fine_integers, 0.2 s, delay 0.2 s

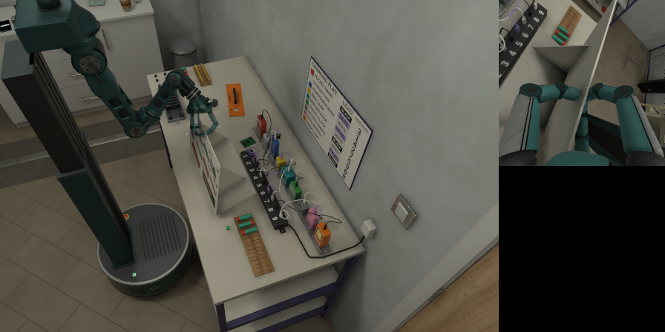R 394 -155 285, -12 -69 -71, -99 3 13, 0, tips 0 -12 135, 5 3 137, -6 3 137. Base. Camera 221 -1145 1298, 22 60 -77, 94 -34 1
39422,-15498,28492,17416,-17095,5742,9,0,-1241,13477,520,300,13684,-572,330,13655,0,0,0

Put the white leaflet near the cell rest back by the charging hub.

39623,-15499,27110,17425,-17068,5696,620,0,-57,12532,-1511,-889,11624,1412,-861,11605,-1,0,1
